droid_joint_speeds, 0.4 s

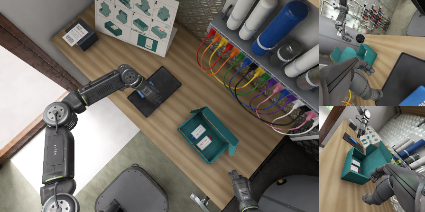R joints 69 63 -76 110 84 -37 -15, 535 -174 154, 24 13 -96, 53 81 25, 38, tips 13 14 104, 20 65 106, 5 65 105, -8 33 56, -18 33 50. L joints 69 59 -75 73 122 -64 -107, 577 318 107, 40 -7 -91, 16 99 -1, 46, tips 13 -10 105, 20 -68 105, 6 -69 105, -8 -34 56, -18 -33 50. Torso joints 708. Base. Camera 402 118 1059, 16 15 -98, 70 -72 0

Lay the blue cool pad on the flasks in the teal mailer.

[0.00, 0.00, 0.00, 0.00, 0.00, 0.00, 0.00, 0.53, 0.000, 0.000, 0.000, 0.000, 0.000, 0.000, 0.000, 0.000, 0.000, 0.000, 0.000, 0.000, 0.000, 0.000, 0.000, -0.09, -0.20, 0.02, -0.70, 0.11, -0.24, -0.54, 0.43, 0.000, 0.000, 0.000, 0.000, 0.000, 0.000, 0.000, 0.000, 0.000, 0.000, 0.000, 0.000, 0.000, 0.000, 0.000, -0.001, 0.000, 0.000, 0.000]
